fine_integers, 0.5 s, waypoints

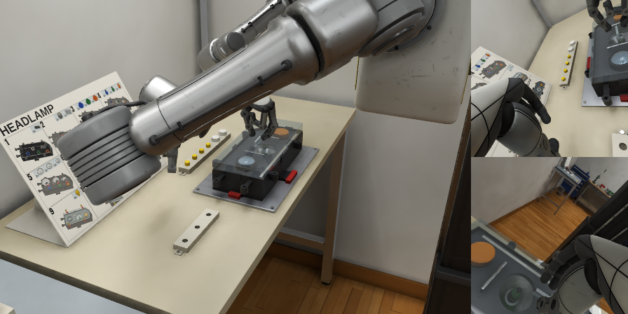R 432 -221 126, -3 -3 -100, -100 -3 3, 19, tips 15 32 134, 25 67 135, 7 66 135, -11 44 65. L 533 61 143, 0 0 -100, -62 78 0, 13, tips 16 -30 122, 18 -71 123, 6 -47 80, -11 -43 71. Base. Camera -32 906 694, 38 -80 -47, -90 -43 -1
43229,-22111,12634,22287,-21604,25,1896,1547,3152,13366,2549,6689,13500,656,6647,13497,-1102,4424,6527,53328,6137,14273,10306,-29671,0,1326,1624,-2957,12206,1809,-7128,12328,632,-4678,7992,-1069,-4340,7134,0,0,0

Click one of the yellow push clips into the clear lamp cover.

43181,-22165,13660,22563,-21871,-51,1824,1547,3352,13366,2553,6812,13492,655,6718,13500,-1102,4341,7064,53295,6117,14293,10309,-29677,-8,1304,1588,-2942,12210,1790,-7137,12330,623,-4681,8006,-1069,-4340,7075,-10,1,0
